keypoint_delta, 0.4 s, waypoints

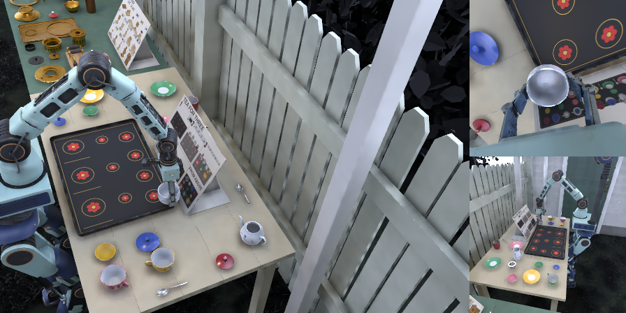R -139 1361 1147, 0 100 0, -32 0 95, 88. Base. Camera 1443, 6 70 71, 100 -9 0

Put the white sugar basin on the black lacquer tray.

R411509617508501512486499491 B500500500
